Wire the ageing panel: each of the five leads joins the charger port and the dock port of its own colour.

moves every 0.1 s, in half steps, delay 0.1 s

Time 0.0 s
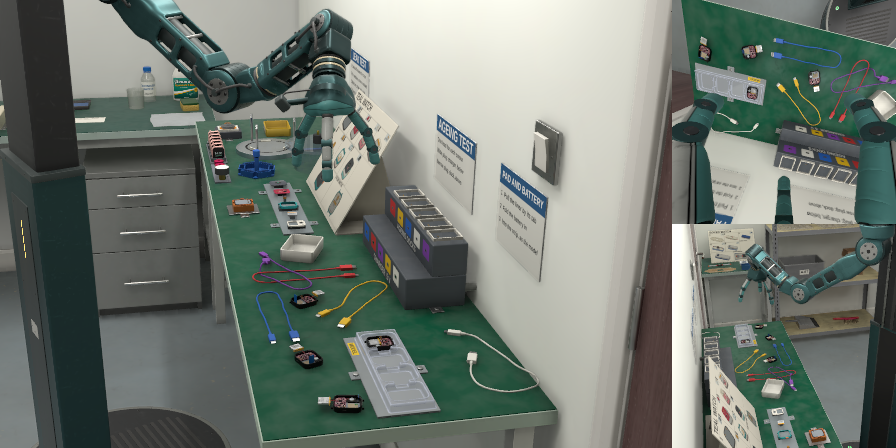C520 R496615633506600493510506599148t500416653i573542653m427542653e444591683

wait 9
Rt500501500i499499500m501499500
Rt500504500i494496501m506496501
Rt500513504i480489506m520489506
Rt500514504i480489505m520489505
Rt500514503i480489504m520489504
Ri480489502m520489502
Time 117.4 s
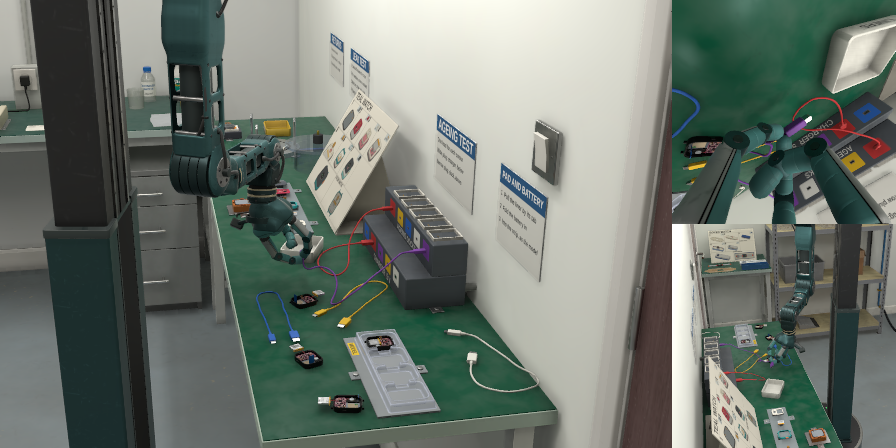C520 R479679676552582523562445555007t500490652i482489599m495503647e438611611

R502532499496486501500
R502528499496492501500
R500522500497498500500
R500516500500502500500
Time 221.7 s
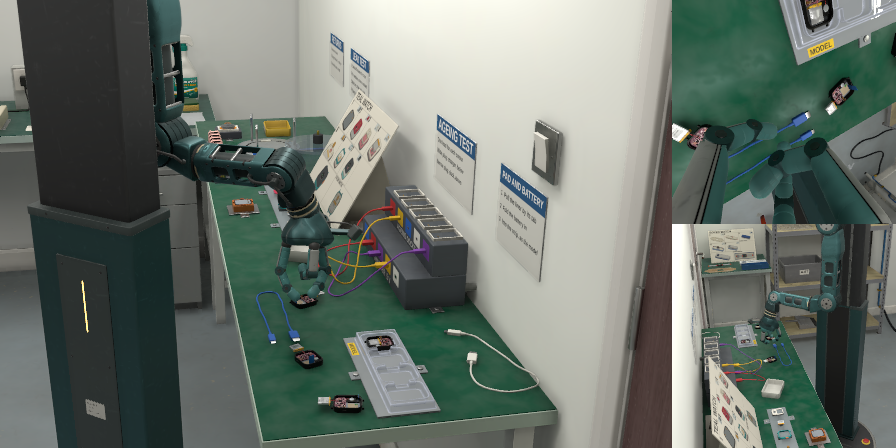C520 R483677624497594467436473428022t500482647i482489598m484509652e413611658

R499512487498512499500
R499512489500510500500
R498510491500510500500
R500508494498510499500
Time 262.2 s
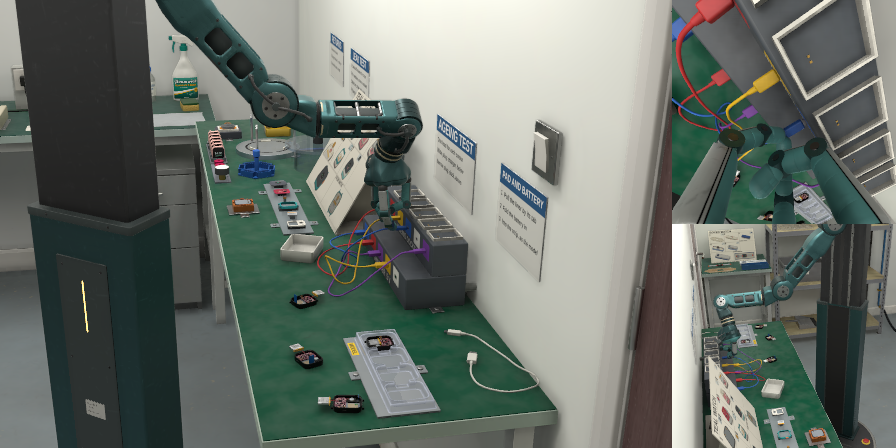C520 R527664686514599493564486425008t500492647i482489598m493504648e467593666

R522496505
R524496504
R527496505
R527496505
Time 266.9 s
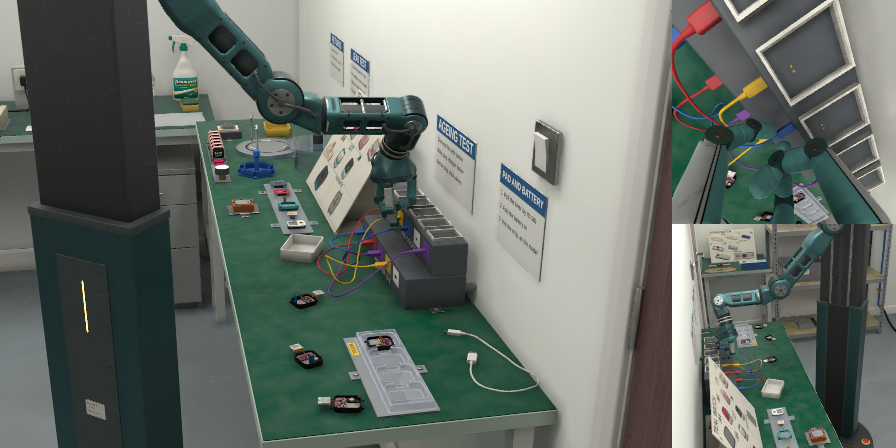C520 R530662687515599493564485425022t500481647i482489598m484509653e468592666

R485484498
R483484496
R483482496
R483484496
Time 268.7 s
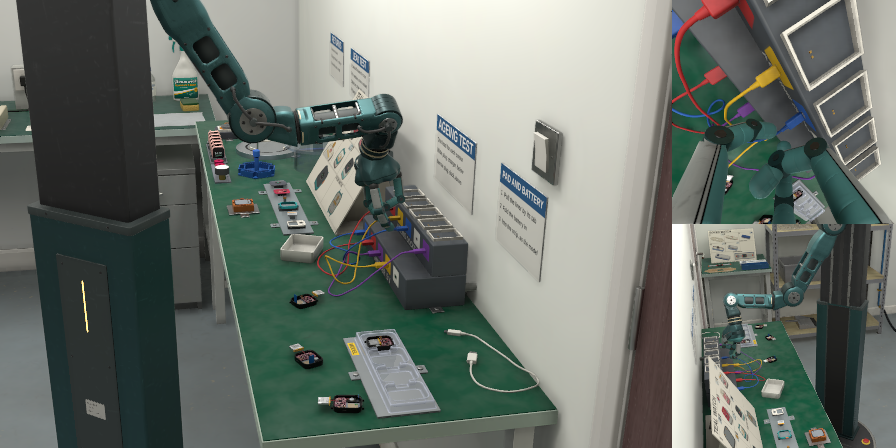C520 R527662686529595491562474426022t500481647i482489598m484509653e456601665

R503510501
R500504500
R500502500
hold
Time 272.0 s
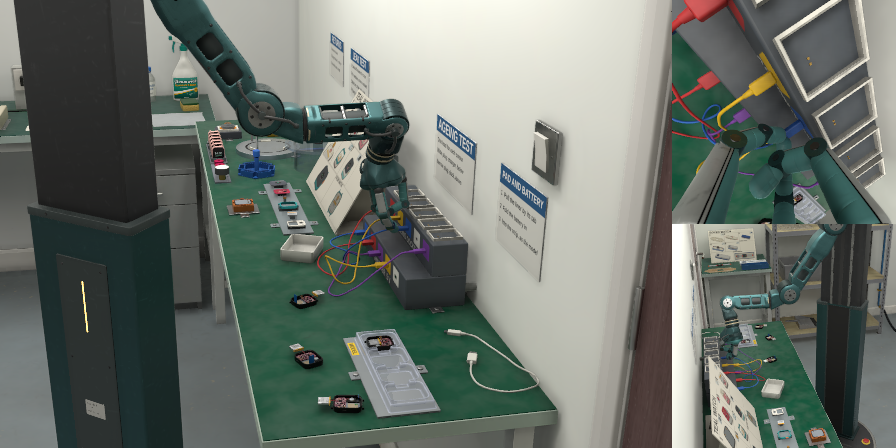C520 R528665686527596491562475426008t500493648i482489598m492505649e460598666

R513498501
R510498501
R507498500
R504500500
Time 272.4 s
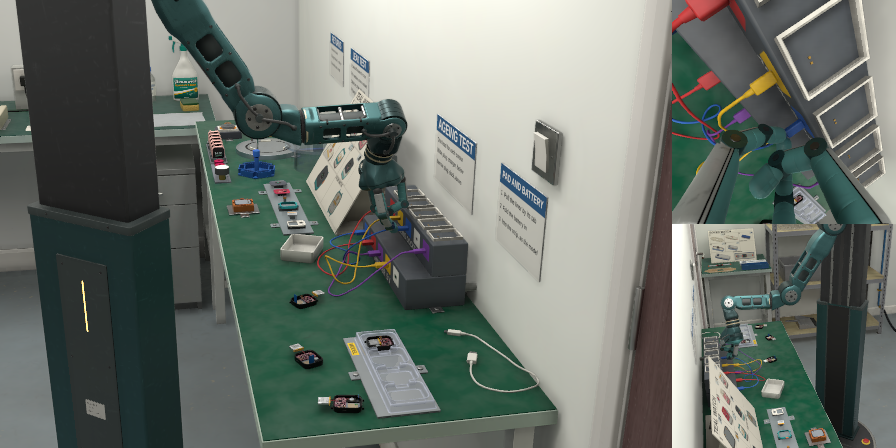C520 R528665686528596491562475425008t500494648i482489598m492505649e459599666

R504500500
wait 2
Rt500488500m492505499
Rt500487501
Rt500487501
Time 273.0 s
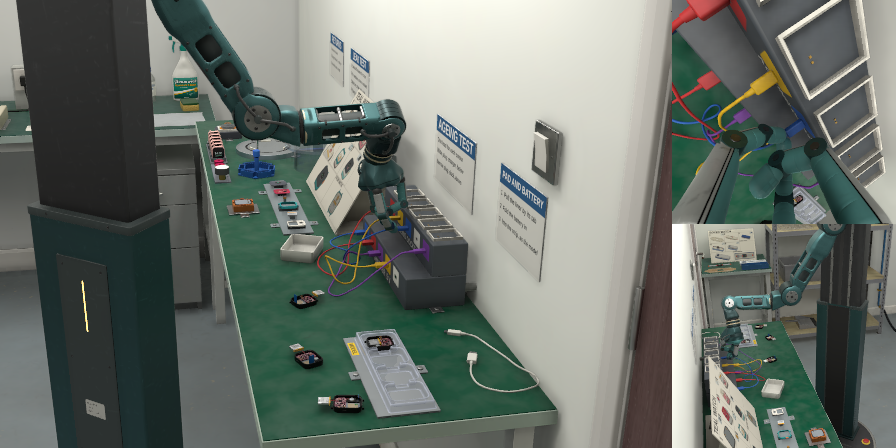C520 R528665686529595491562475425009t500493647i482489598m491505649e458600666

Rt500487500m492505503
Rt500497499m498501504
Rt500501498m501500503
Rt500505499m503498502
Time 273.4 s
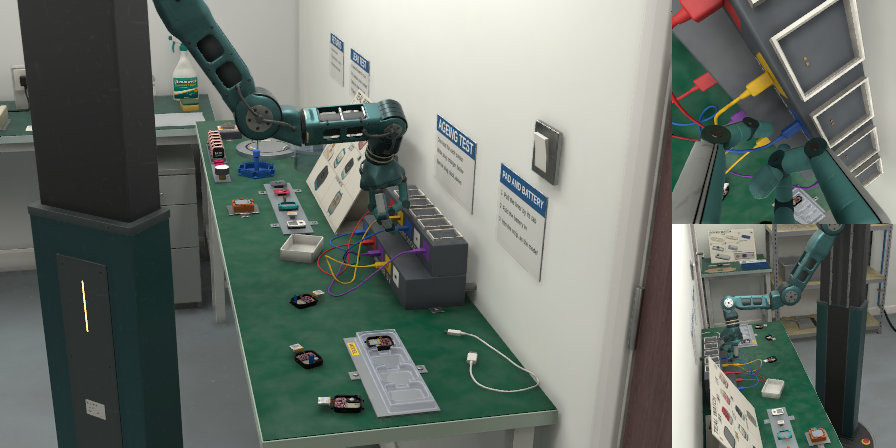C520 R529665686529595491561474425027t500477648i482489598m482511650e458599666

hold
hold
hold
R494494499
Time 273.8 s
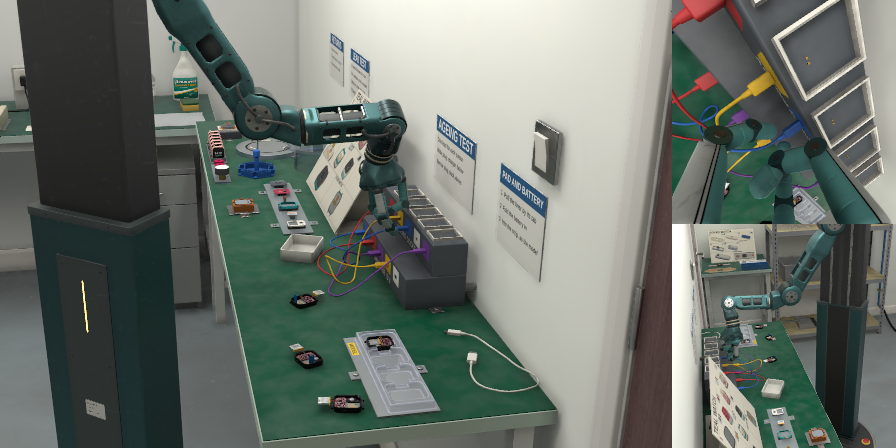C520 R529665686529595491561474425022t500481647i482489598m484509652e458599666

R486488497498502501500
R482484495
R481480496
R476476496500498500500
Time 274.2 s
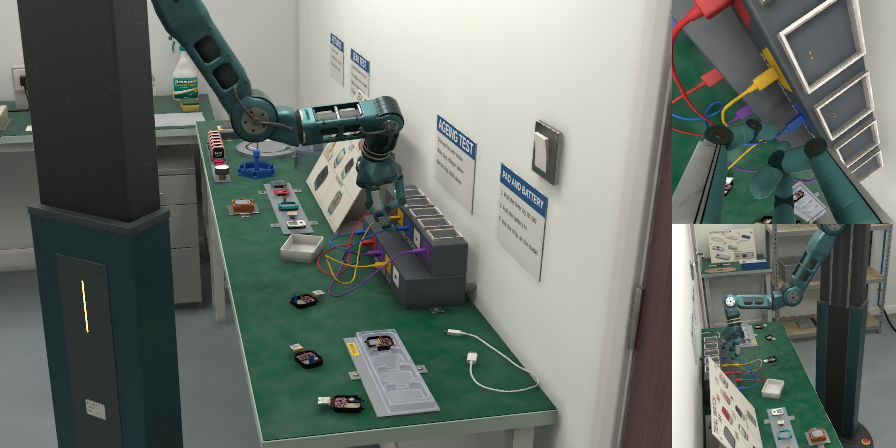C520 R526663685529595491561474425021t500481647i482489598m485509652e456601665

R472472496502496496500
R471472499506490491500
R471472502510482486500
R473474505512476485500
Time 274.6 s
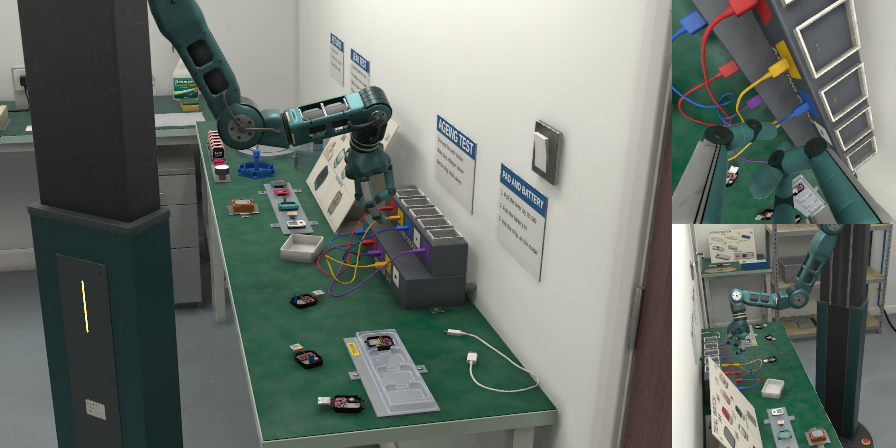C520 R521657685532595494563474427021t500481647i482489598m485509652e449604664

R478480509513474483500
R485484510514474482500
R488488510516474480500
R489488512516472480500
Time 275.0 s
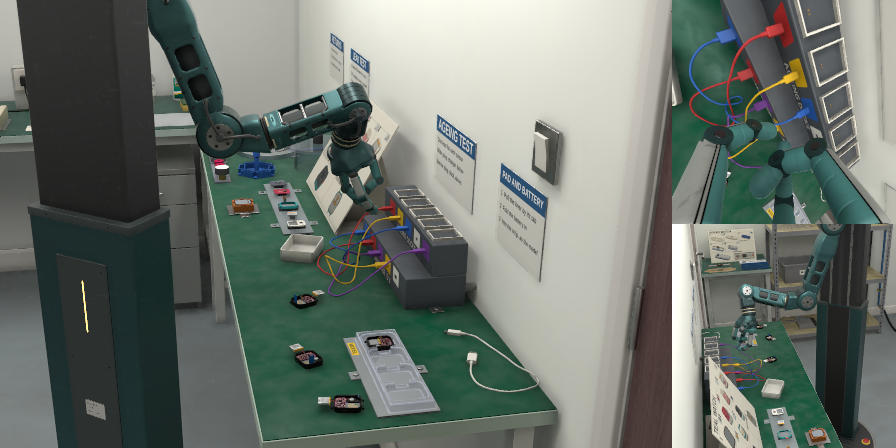C520 R516652687544589510572472437021t500481647i482489598m485509652e440608661

R489490512514472482500
R489490512513472480500
R491490513513472480500
R490490514514472482500
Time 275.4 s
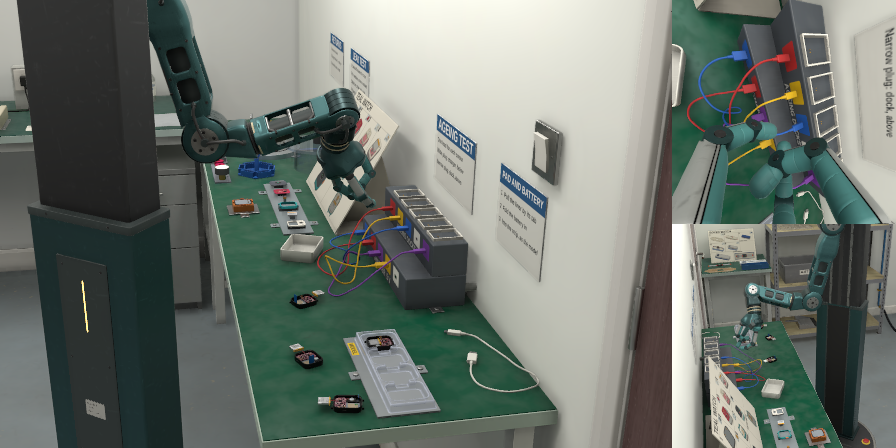C520 R514649690552580530580467449021t500481647i482489598m485509652e433609659

R491490513514474482500
R492492514516472480500
R492492514515472479500
R493494511513474480500
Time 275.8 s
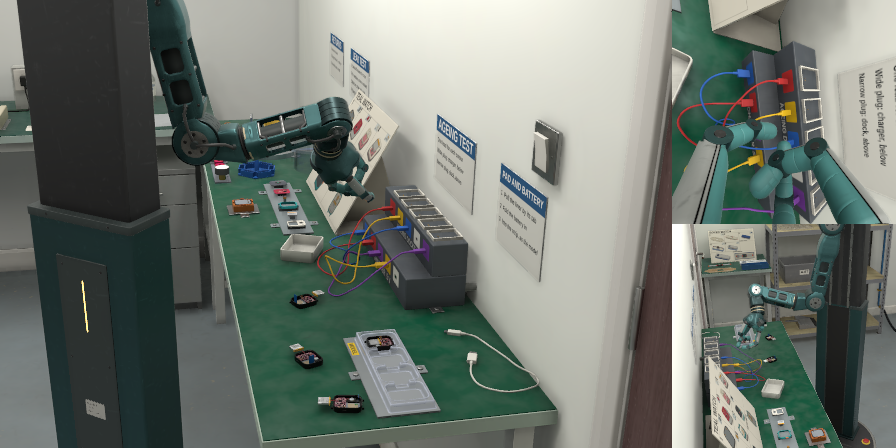C520 R512647694555568549584460462021t500481647i482489598m485509652e430610658

R493494511511478484500
R495494510510480486500
R495494508507484489500
R498496504503492493500
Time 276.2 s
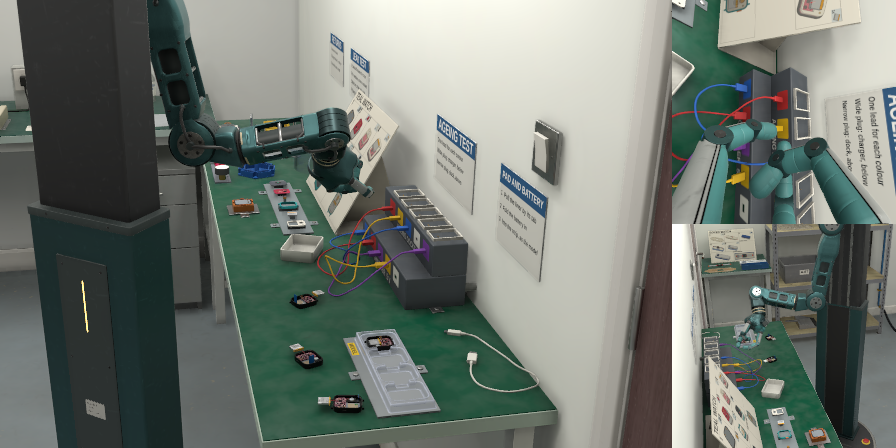C520 R511645697553555564583452473021t500481647i482489598m485509652e429610657

R498500501502498499500
hold
hold
hold
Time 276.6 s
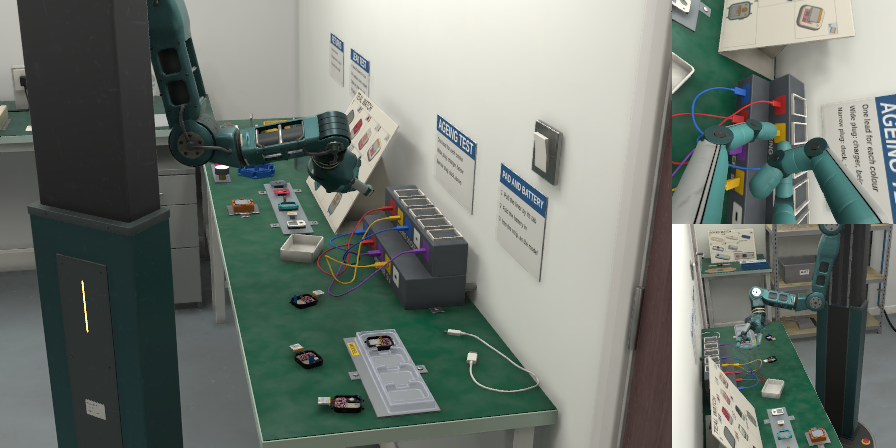C520 R510645697552553567583450475021t500481647i482489598m485509652e429610657

B497500496
B489500485
B478501470
B467501460
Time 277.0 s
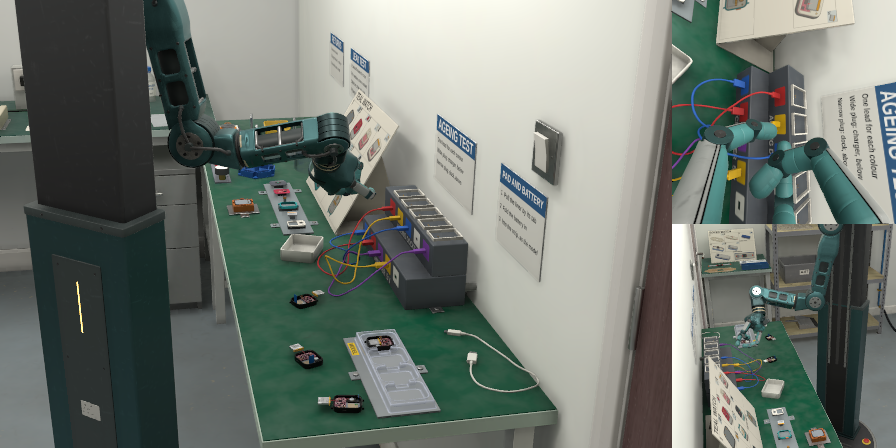C520 R512645690555553564582450472021t500481647i482489598m485509652e429610654

R497496490 B458501454
B453501445
B451501439
B452501438
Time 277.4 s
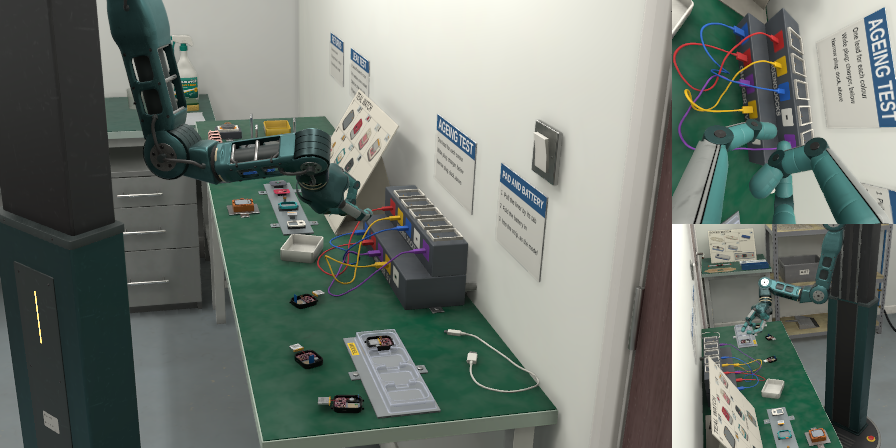C520 R509645655565553555576450458021t500481647i482489598m485509652e422610636

R500500503 B456501441
B463501449
B473500462
R502502504 B484499478
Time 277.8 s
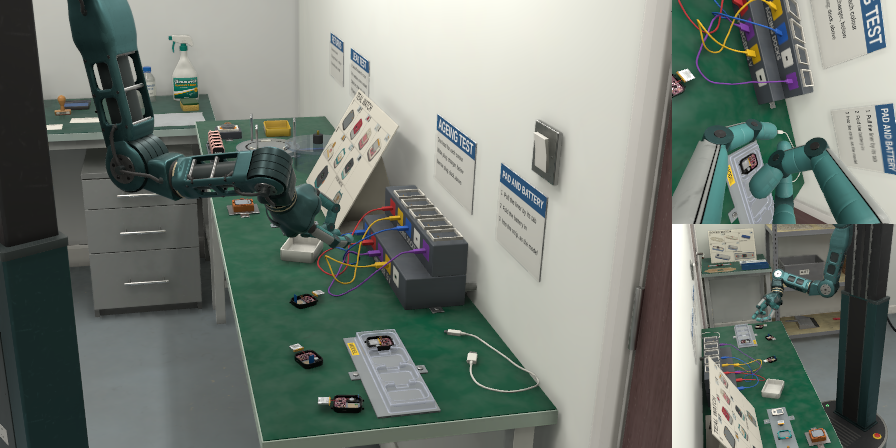C520 R499644621574553543567450445021t500481647i482489598m485509652e411610617

R504502508 B496499490
B507499489
B518499477
B529498462
